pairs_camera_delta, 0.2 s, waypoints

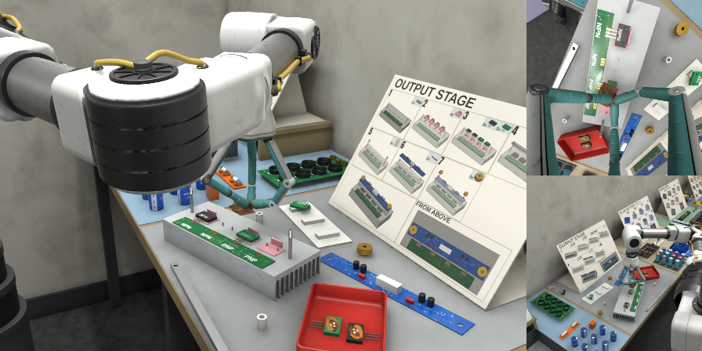R -21 70 878, 0 93 37, 88 -18 45, 2, tips 0 -9 167, 5 4 167, -6 4 167. Base. Camera 1246, 0 -93 -36

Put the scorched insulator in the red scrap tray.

position x=+37 y=-1 z=-53 rotation rx=-0.4 ry=+21.7 rz=+8.6 grip=-2 thumb thumb_x=+0 thumb_y=+2 thumb_z=-2 index index_x=-1 index_y=-2 index_z=-2 middle middle_x=+2 middle_y=-2 middle_z=-1 | base forward=+0 left=+0 turn_left=+0.0
